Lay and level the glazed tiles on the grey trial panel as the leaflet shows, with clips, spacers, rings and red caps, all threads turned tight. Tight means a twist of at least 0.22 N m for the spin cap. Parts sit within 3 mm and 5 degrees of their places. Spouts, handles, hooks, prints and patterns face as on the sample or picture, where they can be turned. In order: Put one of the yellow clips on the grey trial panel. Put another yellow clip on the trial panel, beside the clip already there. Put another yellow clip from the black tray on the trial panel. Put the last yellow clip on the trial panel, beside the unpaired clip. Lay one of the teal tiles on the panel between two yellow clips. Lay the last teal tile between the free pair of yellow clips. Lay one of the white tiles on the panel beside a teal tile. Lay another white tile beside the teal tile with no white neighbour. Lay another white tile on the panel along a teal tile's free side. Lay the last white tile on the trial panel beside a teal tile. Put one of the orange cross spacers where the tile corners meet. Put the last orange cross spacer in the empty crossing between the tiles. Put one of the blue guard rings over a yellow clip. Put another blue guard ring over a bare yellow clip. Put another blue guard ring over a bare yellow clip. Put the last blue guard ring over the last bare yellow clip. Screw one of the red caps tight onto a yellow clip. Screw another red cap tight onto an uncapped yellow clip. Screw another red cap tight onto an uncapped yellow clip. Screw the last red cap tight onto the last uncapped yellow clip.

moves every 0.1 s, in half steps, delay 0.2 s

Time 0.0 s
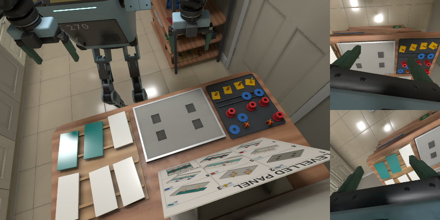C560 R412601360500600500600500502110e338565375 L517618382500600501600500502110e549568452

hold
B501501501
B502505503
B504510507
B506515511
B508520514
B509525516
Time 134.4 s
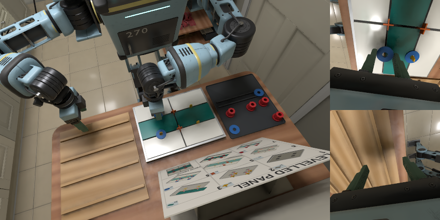C560 R415651333500600500470500595082e347598369 L483662341500600500516500401039e551603376

hold
hold
hold
hold
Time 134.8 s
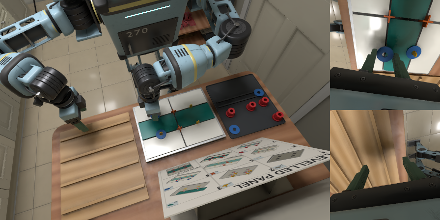C560 R415651333500600500470500595082e347598369 L482662341500600500516500401039e550603376

L500504500
L500508500
L500516500
L500522500
L500524500
L500520500
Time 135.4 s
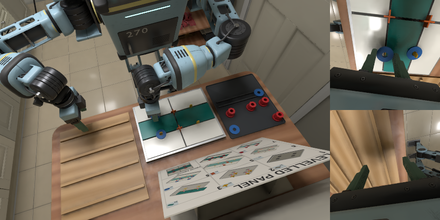C560 R415651333500600500470500595082e347598369 L482665341500600500516500401039e550605376

L500514500
L500508500
hold
hold
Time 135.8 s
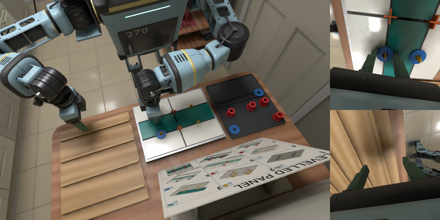C560 R415651333500600500470500595082e347598369 L482669341500600500516500401039e550607376

L500502500502500501510
L500502500502500501508
hold
hold
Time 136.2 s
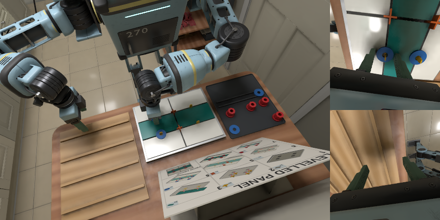C560 R415651333500600500470500595082e347598369 L482669341500600501516501401046e550607376

hold
hold
L500492500
L500482500
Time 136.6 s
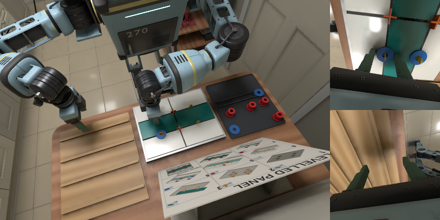C560 R415651333500600500470500595082e347598369 L482669341500600501516501401047e550607376

L502466499
L511456497500500500503
L533460493499498498500
L557470489500496500500e545476511
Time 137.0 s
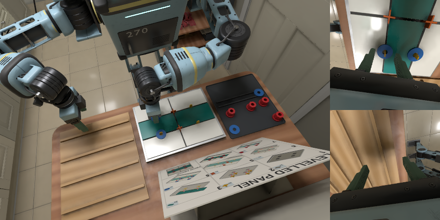C560 R415651333500600500470500595082e347598369 L483662341500600500516500401050e551604376

L583484486500496500500
L599492483500496500500
L605498482500494500500
L606496480500494500500
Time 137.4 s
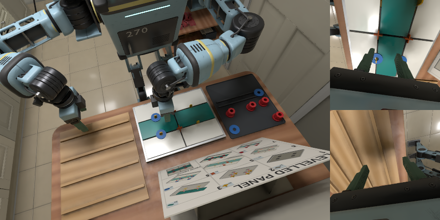C560 R415651333500600500470500595082e347598369 L499658338500600500519500402050e563601380

L606498480500496500500e565494533
L606502480501496498500e559494534
L606508480501494498500e551500531
L604514480500494500500e547506532
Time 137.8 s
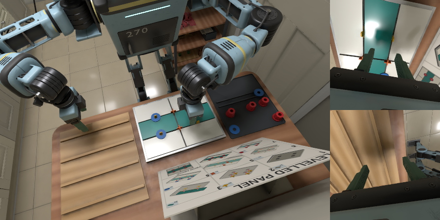C560 R415651333500600500470500595082e347598369 L522658334500600500523500403050e577601387

L603516482500496500500e543506533
L603516482500496500500e537506529
L599516483500494500500e530506525
L590516484e525506522
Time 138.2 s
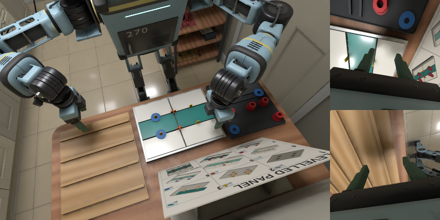C560 R415651333500600500470500595082e347598369 L544661330500600500526500404050e587602394

L568508486498496499500
L543510494
L518502495
hold
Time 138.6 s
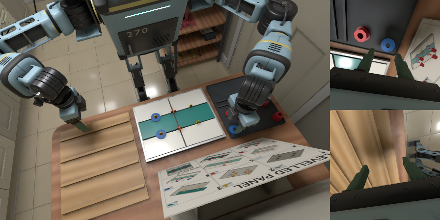C560 R415651333500600500470500595082e347598369 L559664328500600500529500404050e591603397

hold
hold
L500506500501500498471
L500512500503500497500
L500520500504500495500
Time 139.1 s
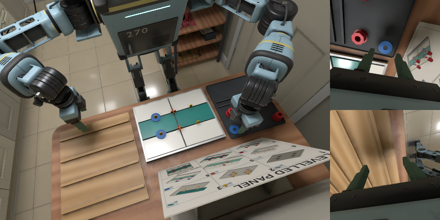C560 R415651333500600500470500595082e347598369 L560664327500600500529500404050e591603397

L498524499504500493500
L498528499506500493500
L501526498506500493500
L501522498
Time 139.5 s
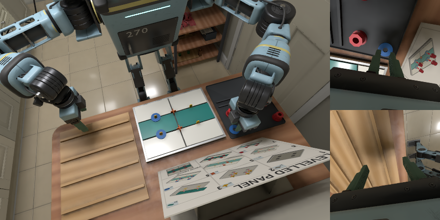C560 R415651333500600500470500595082e347598369 L560668327504600503529502404021e588605395

L500518500501500498500
L502514501
L500508500
L500506500
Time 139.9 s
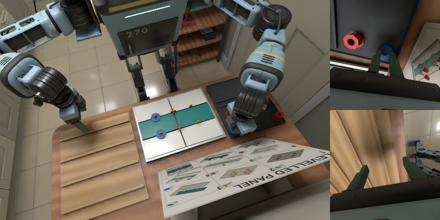C560 R415651333500600500470500595082e347598369 L560673327507600505529503404020e587607394

hold
L499506502
L499506504
L500506508
L501506513
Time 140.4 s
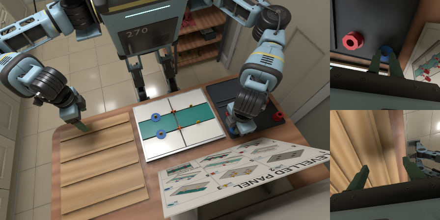C560 R415651333500600500470500595082e347598369 L560673327507600505529502404021e587607394

L501506511
L500506508
hold
L501504504
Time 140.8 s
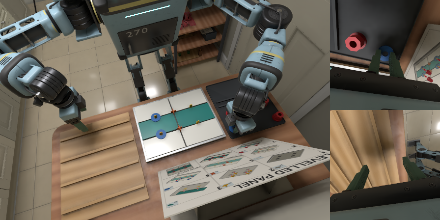C560 R415651333500600500470500595082e347598369 L560673329507600504529502404021e588607395

L501500502
L501496502502500499528
L500484500
L498472499500500500500
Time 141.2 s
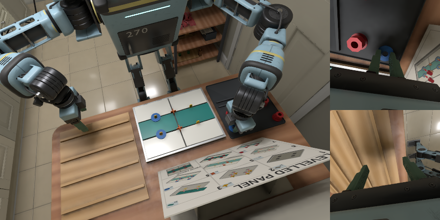C560 R415651333500600500470500595082e347598369 L560673329507600505529503404021e588607396

L497466497
L497468497e499478498
L497474497
L498482499
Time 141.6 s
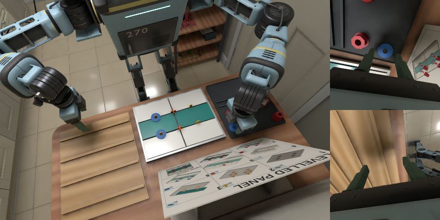C560 R415651333500600500470500595082e347598369 L559667329507600505529503404049e588603395

L500492500
L500496500
hold
hold
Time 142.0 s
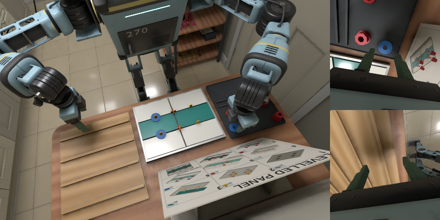C560 R415651333500600500470500595082e347598369 L559664329507600505529503404049e588602395

L502500501496500505500
L506504502493500509500
L507520504493500509500
L505534504493500509500
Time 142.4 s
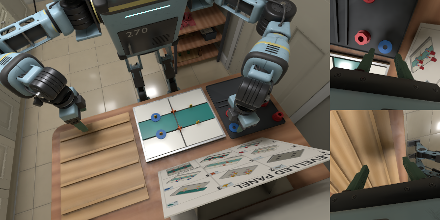C560 R415651333500600500470500595082e347598369 L560664329504600503529502404049e590602397

L501542502
L500538500
L500528500
L500514500
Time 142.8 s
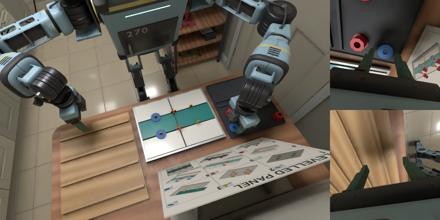C560 R415651333500600500470500595082e347598369 L560672329500600500529500404049e592607399

hold
hold
L500500500500500500460
L500500500500500500460
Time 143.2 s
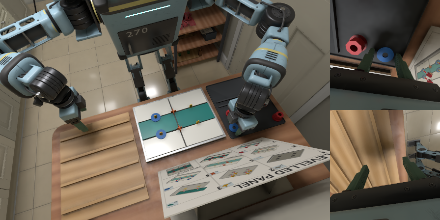C560 R415651333500600500470500595082e347598369 L560674329500600500529500404049e592608399

L500500500500500500460
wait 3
L500490500
L498480499
L496466501
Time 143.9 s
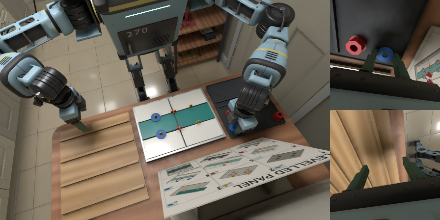C560 R415651333500600500470500595082e347598369 L560674329500600500529500404038e592608399

L487458502
L462456503e493474490
L433466508
L409478511
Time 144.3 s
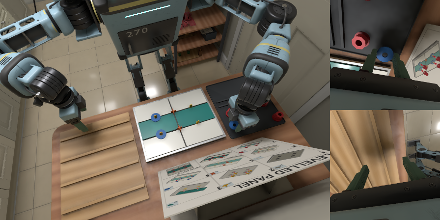C560 R415651333500600500470500595082e347598369 L559667329500600500529500404038e592605399

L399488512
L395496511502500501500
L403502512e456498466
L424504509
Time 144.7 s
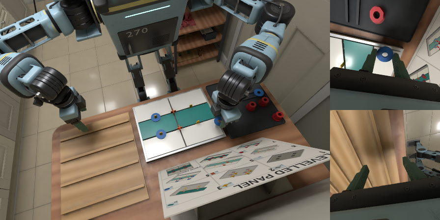C560 R415651333500600500470500595082e347598369 L538662332501600500529500404038e584603392

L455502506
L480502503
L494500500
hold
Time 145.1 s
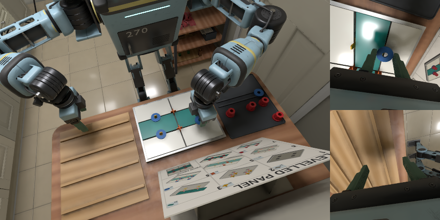C560 R415651333500600500470500595082e347598369 L524662333501600500529500404039e578603388

L500500500
hold
hold
L502500501
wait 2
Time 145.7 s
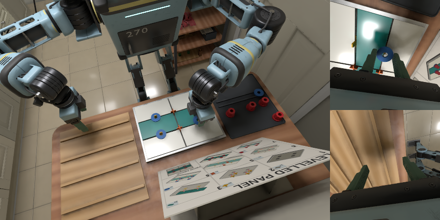C560 R415651333500600500470500595082e347598369 L524662333500600500529500404038e578603388

hold
L500504500
L500508500
L500516500
L498522499
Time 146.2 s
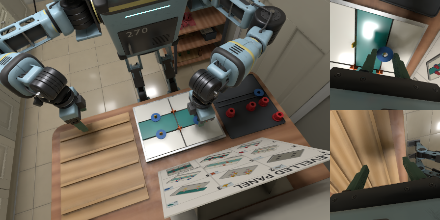C560 R415651333500600500470500595082e347598369 L524663333500600500529500404038e578603388

L498526499
L500522500
L500516500
L500508500
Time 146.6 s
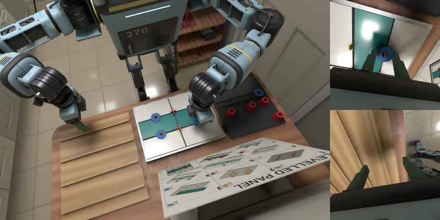C560 R415651333500600500470500595082e347598369 L524667333500600501529500404038e578606388

L500504500
hold
hold
L500502500500500500510
L500502500500500500509
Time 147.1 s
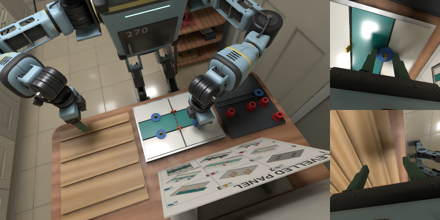C560 R415651333500600500470500595082e347598369 L524669333500600500529500404038e578606388

hold
hold
hold
hold
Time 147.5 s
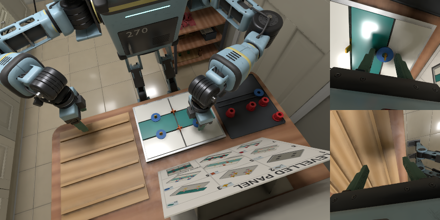C560 R415651333500600500470500595082e347598369 L524669333500600500529500404047e578607388

L500490500
L502480501
L505464504
L514456508500496500503
L538460519500492500500e535474523
L564474531500486500500e555480541
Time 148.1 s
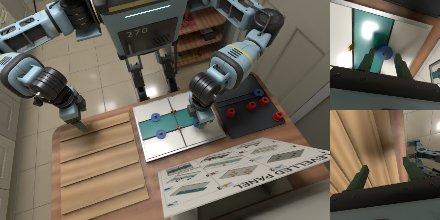C560 R415651333500600500470500595082e347598369 L525663334500600500530500404047e580603389

L585486543500482500500e572490560
L596492549500480500500e574496569
L602496552500478500500e572498577
L602496550500478500500e565496579
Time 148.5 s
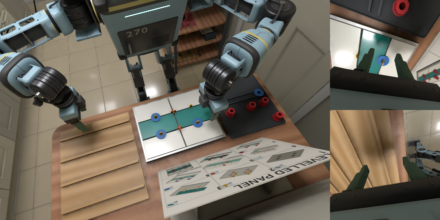C560 R415651333500600500470500595082e347598369 L540658341500600500540500408050e594601400

L602502552502478501500e559498584
L602506552502478501500e551502583
L602510550500478500500e546502586
L600512550500478500500e538502584
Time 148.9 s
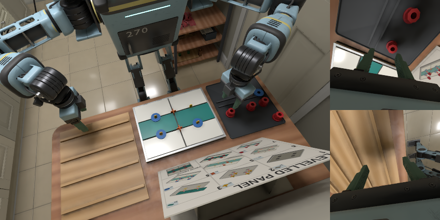C560 R415651333500600500470500595082e347598369 L561658352500600500555500416050e607600418

L600512550500478500500e532502584
L594512548500480500500e525502580
L580512540501482498500e517500563
L560508530501486498500
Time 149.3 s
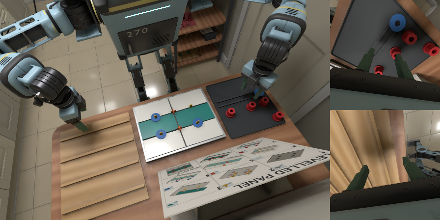C560 R415651333500600500470500595082e347598369 L580660362500600500566500425050e613601432

L533504516
hold
hold
hold
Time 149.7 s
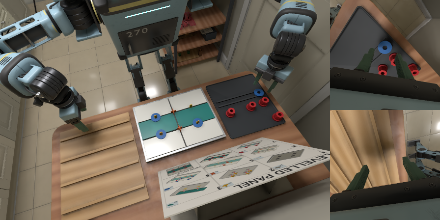C560 R415651333500600500470500595082e347598369 L594662369500600500573500432050e615601443

hold
L500504500500500500470
L500512500
L500520500
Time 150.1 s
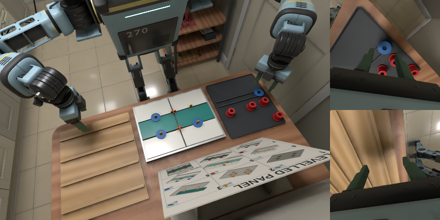C560 R415651333500600500470500595082e347598369 L594662369500600500573499432048e615601443

L498524499
L498526499
L499526502502500501500
L499524502
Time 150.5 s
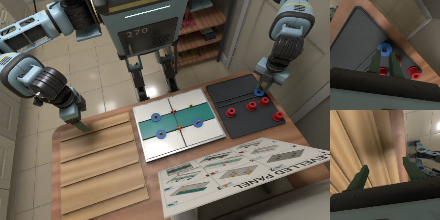C560 R415651333500600500470500595082e347598369 L593666369500600500573500432020e615602442

L498518499
L501512498
L500508500
hold
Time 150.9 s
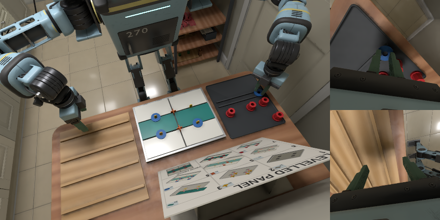C560 R415651333500600500470500595082e347598369 L593671369500600501573500432020e615604442

hold
L499504502
L500504506
L500504508
L500504508
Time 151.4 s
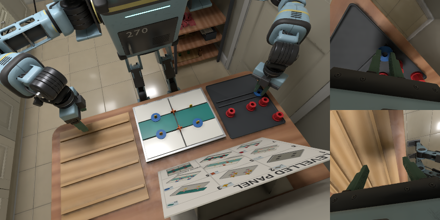C560 R415651333500600500470500595082e347598369 L593671369500600500573500432020e615604442

L500504506
hold
L501500502
L501494502500500500529
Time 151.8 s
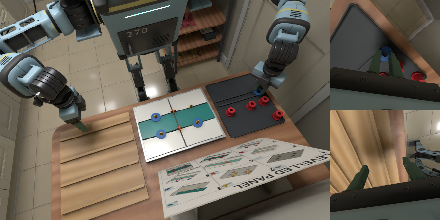C560 R415651333500600500470500595082e347598369 L593671370500600500573500432020e615604443

L499482502
L500472500
L500468500
L500468500
L500472500
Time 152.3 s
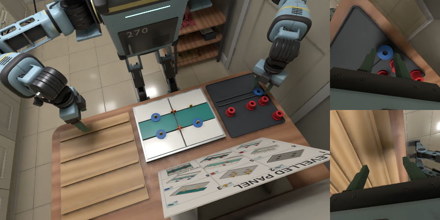C560 R415651333500600500470500595082e347598369 L593667370500600500573500432049e615603444

L500482500
L500492500
hold
hold
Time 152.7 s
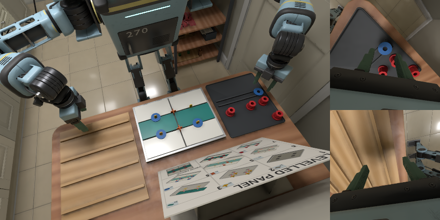C560 R415651333500600500470500595082e347598369 L593662370500600500573500432049e616601444

L500506500500500500471
L500512500
L500520500
L499524498
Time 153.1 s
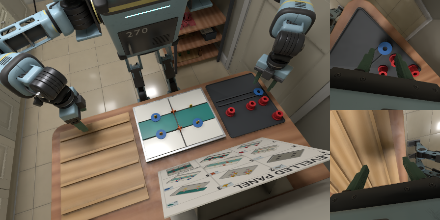C560 R415651333500600500470500595082e347598369 L593663370500600500573500432049e616602444

L499526498
L500526500
L500524500e500500500
L500518500
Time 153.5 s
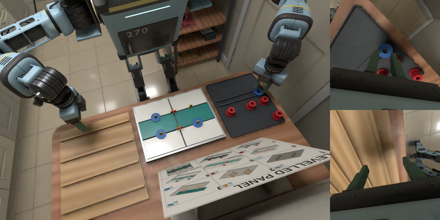C560 R415651333500600500470500595082e347598369 L593668370500600500573500432020e615604443

L501510498
L500508500
L500504500
hold
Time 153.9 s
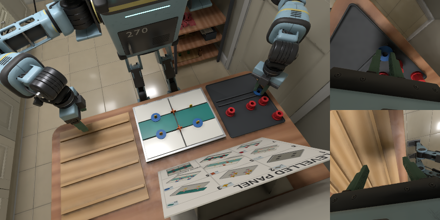C560 R415651333500600500470500595082e347598369 L593671370500600500573500432020e615604443

L501504502
L503504505
L506504508
L510504509
L511504512
L509504511
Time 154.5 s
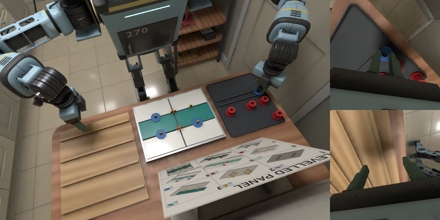C560 R415651333500600500470500595082e347598369 L594671370500600500573500432020e615604443

L509504511
L510504509
L512504510
L512504510
